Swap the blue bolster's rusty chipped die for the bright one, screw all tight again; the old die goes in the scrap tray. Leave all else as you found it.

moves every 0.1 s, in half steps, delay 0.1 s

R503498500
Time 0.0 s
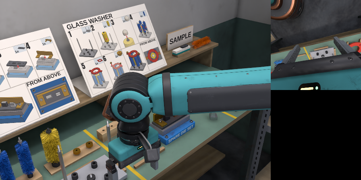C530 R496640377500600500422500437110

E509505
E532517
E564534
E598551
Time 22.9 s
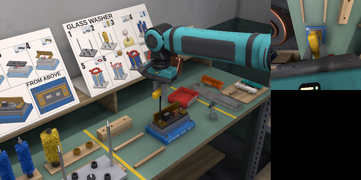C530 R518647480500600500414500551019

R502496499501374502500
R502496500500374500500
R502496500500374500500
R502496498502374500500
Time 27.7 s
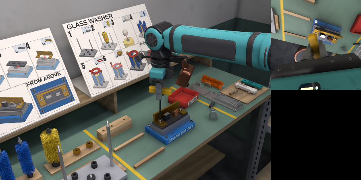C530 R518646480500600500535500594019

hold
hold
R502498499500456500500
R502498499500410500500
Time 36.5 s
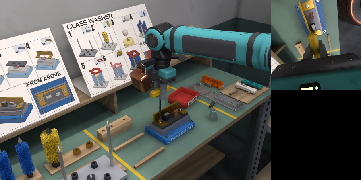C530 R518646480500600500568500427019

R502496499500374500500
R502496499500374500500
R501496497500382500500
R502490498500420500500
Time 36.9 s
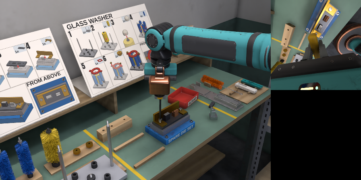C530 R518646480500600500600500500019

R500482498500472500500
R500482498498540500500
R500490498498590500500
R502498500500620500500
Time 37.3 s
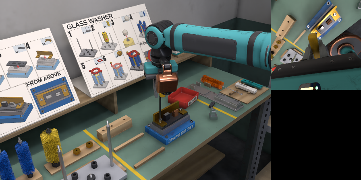C530 R518644480500600500600500508019

R502498500500626500500
R504496499500626500500
R504496498500626500500
R502498499501626502500
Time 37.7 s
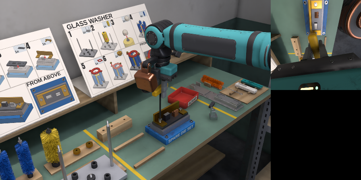C530 R518644480500600500581500441019

R501498499501626501500
R501498498500628500500
R501496498500628500500
R502496498500628500500
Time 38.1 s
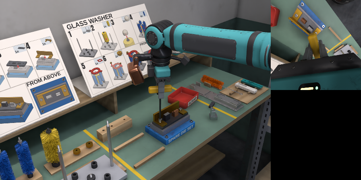C530 R518644480500600500512500401019

R502496498500626502500
R501498498501626502500
R502498499500626500500
R502498499500628500500
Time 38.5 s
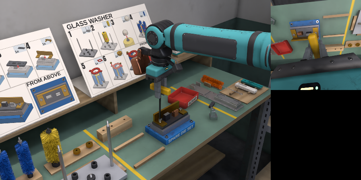C530 R518644480499600500428499431019

R501496498500628500500
R501496498500626500500
R502496499500626498500
R502498498500626498500
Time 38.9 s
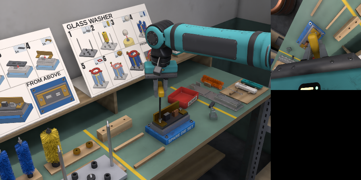C530 R518644480499600500400499506019

R502498498500628500500
R502498499500628500500
R502498499498628501500
R500498500499626501500
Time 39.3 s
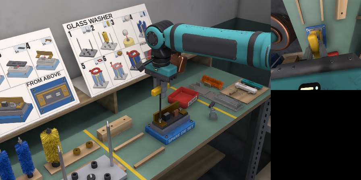C530 R518644480500600501437499578019

R501498498500626500500
R503500499500626500500
R502500498498620500500
R502506500498578500500
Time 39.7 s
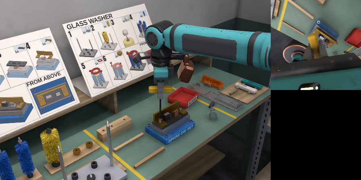C530 R518645480500600501513499599019

R500508500500532500500
R500508500500502500500
R502502499500498500500
hold
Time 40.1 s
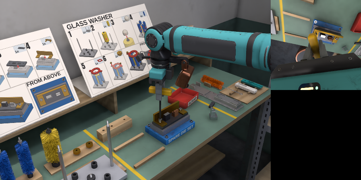C530 R518646480500600500536500593019

hold
hold
R501498497500458500500
R501496497500416500500
R501496497500388500500
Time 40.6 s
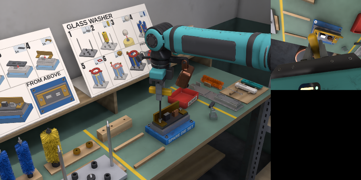C530 R518646480500600500530500595019

R502496498500384500500
R502496498500382500500
R502494499500388500500
R503488499502426501500
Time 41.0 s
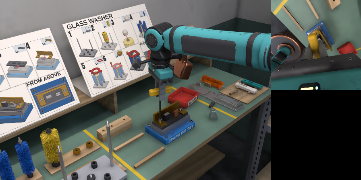C530 R518646480500600500458500591019

R501482498502476501500
R501484499501538501500
R501492499500586500500
R503498500500612500500
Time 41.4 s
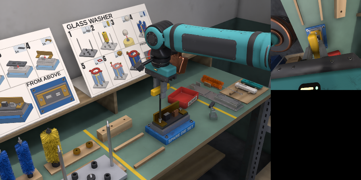C530 R518644480500600501437499578019

R503500499500620500500
R503500499500620500500
R500500498498612500500
R500504500498572500500
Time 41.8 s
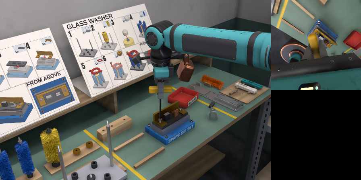C530 R518644480500600501497499600019

R502508499
R502508499501502502500
hold
R502498499500498500500
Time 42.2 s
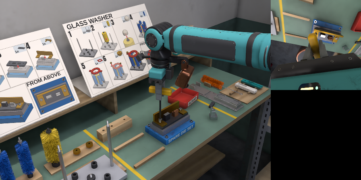C530 R518646480500600500538500593019

hold
hold
R502498499500458500500
R501498497500414500500
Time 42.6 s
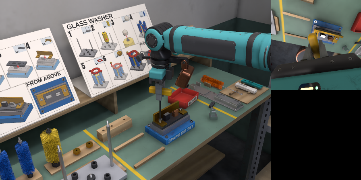C530 R518646480500600500537500593019

R501498497500386500500
R502496498502382500500
R502496498500380500500
R502496499500380500500
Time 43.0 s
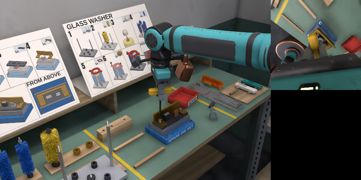C530 R518646480500600500476500597019

R503496499500380500500
R503496500502382501500
R501496499501380501500
R502496499501380502500
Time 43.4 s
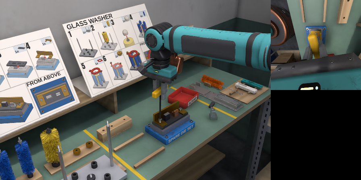C530 R518646480500600500420500560019

R502496499501380502500
R502496500500382502500
R502496498500382502500
R502496499502380500500
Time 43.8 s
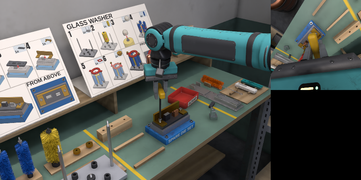C530 R518646480500600500403500477019

R501496498502380501500
R501496498500380500500
R501496499499380501500
R502496499498380501500
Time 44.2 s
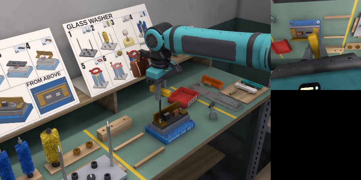C530 R518646480501600501446501416019

R502496499499382503500
R502496500500382500500
R502496500500380500500
R500496498500380500500
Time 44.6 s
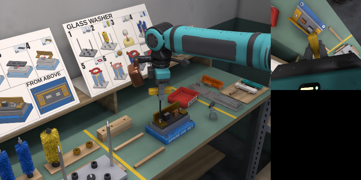C530 R518646480500600500511500401019

R501496498500380500500
R501496498500380500500
R501496499500380500500
R502496499499388498500
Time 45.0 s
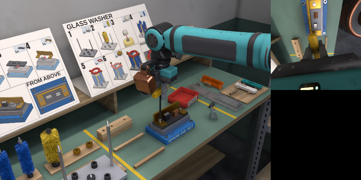C530 R518646480500600501583501445019

R502498499499424498500
hold
hold
hold
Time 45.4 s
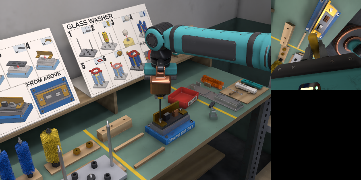C530 R518646480500600500600500494019

R502490500
R502484500500504500500
R502478500500526500500
R502474500500556500500
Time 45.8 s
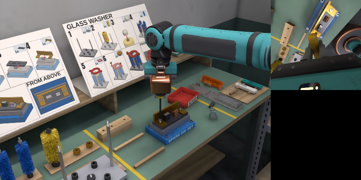C530 R518645480500600500600500494019

R508472503500588502500
R514474507500610502500
R523482515501622502500
R526490519500624500500
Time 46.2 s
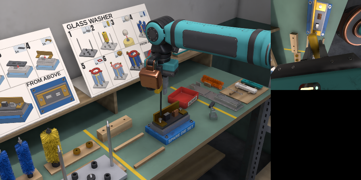C530 R519641481500600500590500456019

R530494523500626500500
R532496525500626500500
R533496525500626500500
R532498525500626500500
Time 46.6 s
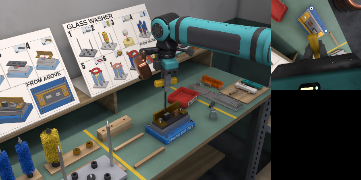C530 R524640485500600500530500405019

R532498526500626500500
R532498524502626500500
R533496525502626499500
R532496524502624499500
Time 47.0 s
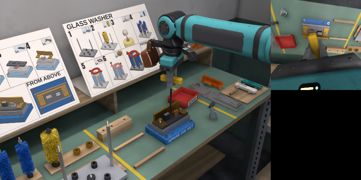C530 R530640490500600499442499418019

R529496524500624500500
R528498524500626500500
R525498520500626500500
R522498517500626500500
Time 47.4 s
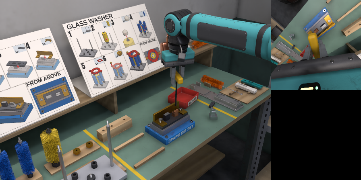C530 R535639495499600500401499486019

R519500515500626500500
R516502512499626498500
R514506509499626498500
R509508505500626500500
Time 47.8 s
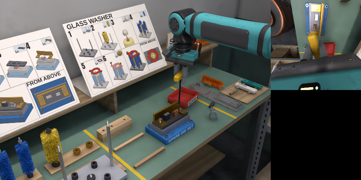C530 R539640498499600500422499563019

R506510502500626500500
R503512499500622500500
R502512501498608499500
R500512500498586500500
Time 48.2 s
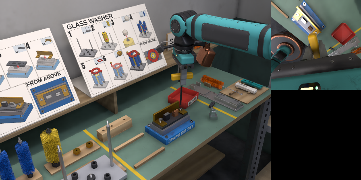C530 R540642499499600500492500600019

R502512500500552500500
R502510498500522500500
R501504497
hold
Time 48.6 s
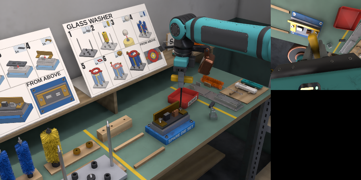C530 R540645500500600500532500595019

R499498498500500500500
R501498497
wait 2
R502500499
R500502500
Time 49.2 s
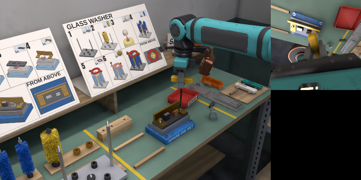C530 R540645499500600500532500595019

R499504498
R499504498
R501506497
R502506499
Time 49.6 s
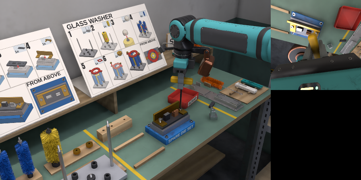C530 R540646500500600500532500595019

R501504497
hold
R501498497
hold
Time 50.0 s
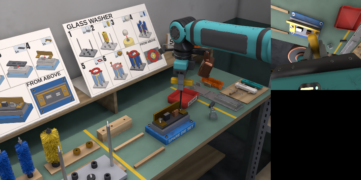C530 R540648499500600500532500595019

hold
R502498499500456500500
R501498497500410500500
R501498498502380499500
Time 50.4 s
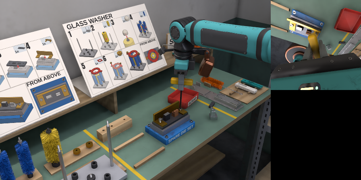C530 R540648500500600500517500599019

R500498498502374500500
R500498498502374500500
R501498498500372500500
R501498498502374501500
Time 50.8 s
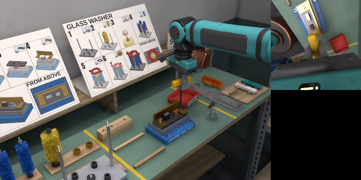C530 R540647499500600500440500580019

R501498499501374501500
R502498499501374502500
R501498497500372500500
R502498498500372500500
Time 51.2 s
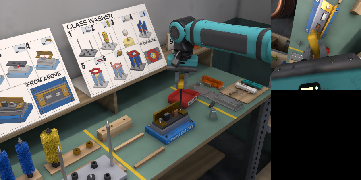C530 R540647499500600500401500511019

R502496498500374500500
R502496498500374502500
R503496499499374502500
R501496498500374500500
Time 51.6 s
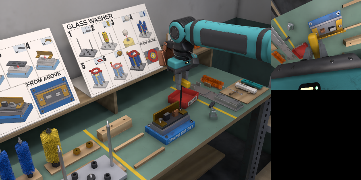C530 R540647499500600500425500434019

R501496499500374500500
R502496499500374500500
R502496499500374500500
R502496498500374500500
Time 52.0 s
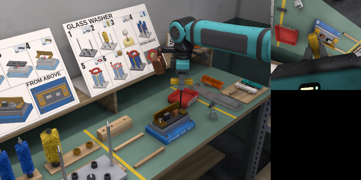C530 R540647499500600500496500400019

R502496498500372500500
R501496498500372500500
R501496498498374499500
R500496500498374499500
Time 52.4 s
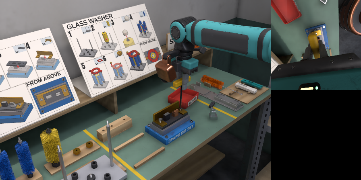C530 R540647499499600501563501423019

R502496499500374500500
R501496497500374500500
R501496498502380499500
R500490498500420498500
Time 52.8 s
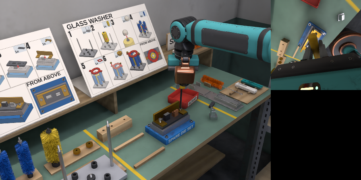C530 R540647499499600500600501503019

R500484498500472498500
R500484498500540500500
R501490498500590500500
R502496498500620500500
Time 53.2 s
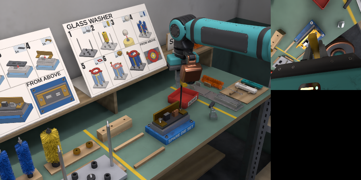C530 R540645499500600500599500511019

R502498498500626500500
R502498498500626502500
R501496497501626502500
R502496499500626500500
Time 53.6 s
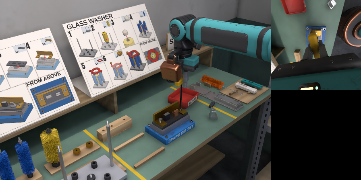C530 R540645499500600500577500436019

R501496499500626500500
R501498498499628502500
R501498498501628503500
R500498498500628500500
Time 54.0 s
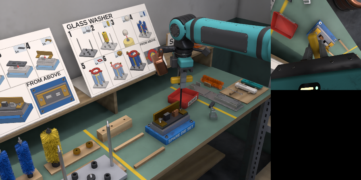C530 R540645499500600500505500400019

R500496498500626500500
R501496498500626500500
R501496497500626500500
R500498497500628500500
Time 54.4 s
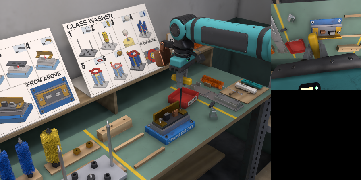C530 R540645499500600500430499428019

R500498497501628498500
R501498498501626498500
R501496498500626500500
R500498500500626500500
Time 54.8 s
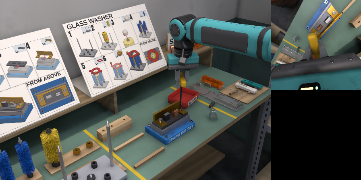C530 R540645499500600500400500503019

R500498500500628500500
R502498499500628500500
R501498497500628500500
R501498499500626500500
